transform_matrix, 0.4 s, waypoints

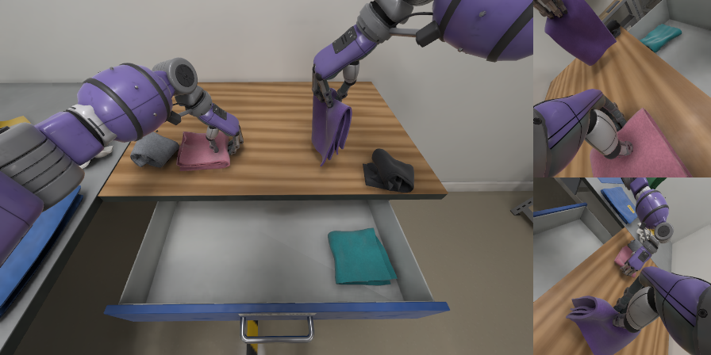R 615 -142 986, 24 -17 -96, -1 98 -17, 3, tips 14 32 125, 22 49 125, 7 51 127, -13 48 121. L 637 122 820, 9 19 -98, -11 98 18, 25, tips 15 -26 125, 21 -66 125, 4 -66 125, -12 -66 122. Base. Head 0 50. Camera 183 0 1234, 64 0 -77, 0 -100 0
right matrix: -0.971 -0.006 0.238 0.615 -0.048 0.985 -0.167 -0.142 -0.234 -0.174 -0.957 0.986; gripper: 0.003; thumb: 0.014 0.032 0.125; index: 0.022 0.049 0.125; middle: 0.007 0.051 0.127; ring: -0.013 0.048 0.121
left matrix: -0.990 -0.111 0.086 0.637 -0.093 0.978 0.187 0.122 -0.105 0.177 -0.979 0.820; gripper: 0.025; thumb: 0.015 -0.026 0.125; index: 0.021 -0.066 0.125; middle: 0.004 -0.066 0.125; ring: -0.012 -0.066 0.122
base: 0.000 0.000 0.000
head: -0.001 0.871

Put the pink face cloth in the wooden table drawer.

right matrix: -0.971 -0.007 0.238 0.616 -0.048 0.985 -0.168 -0.142 -0.233 -0.174 -0.957 0.986; gripper: 0.000; thumb: 0.019 0.066 0.111; index: 0.019 0.032 0.118; middle: 0.005 0.039 0.121; ring: -0.013 0.047 0.121
left matrix: -0.990 -0.110 0.084 0.637 -0.093 0.978 0.185 0.128 -0.102 0.175 -0.979 0.818; gripper: 0.000; thumb: 0.015 -0.034 0.124; index: 0.021 -0.057 0.126; middle: 0.004 -0.058 0.125; ring: -0.012 -0.058 0.122
head: -0.002 0.868
